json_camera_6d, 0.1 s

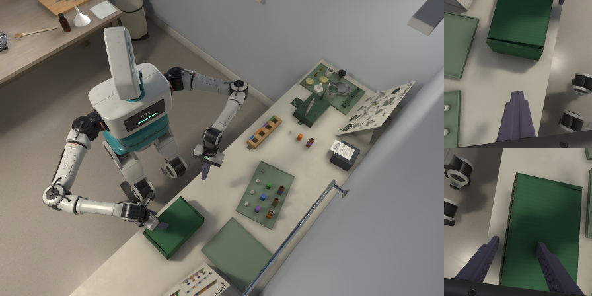R -281 326 1384, 22 33 92, 74 55 -38, 70. L -83 134 1437, -18 71 68, -93 -35 12, 0. Base. Camera 1487, 7 -49 -87
{"right": {"position": [-0.281, 0.326, 1.384], "rotation": [0.635, -0.763, 0.123, 0.739, 0.554, -0.384], "gripper": 0.070}, "left": {"position": [-0.083, 0.134, 1.437], "rotation": [-0.327, 0.608, -0.724, -0.928, -0.353, 0.122], "gripper": 0.000}, "base": [0.000, 0.000, 0.000]}

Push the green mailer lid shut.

{"right": {"position": [-0.283, 0.329, 1.393], "rotation": [0.637, -0.761, 0.123, 0.739, 0.557, -0.380], "gripper": 0.070}, "left": {"position": [-0.084, 0.135, 1.438], "rotation": [-0.325, 0.608, -0.724, -0.928, -0.351, 0.122], "gripper": 0.000}, "base": [0.000, 0.000, 0.000]}
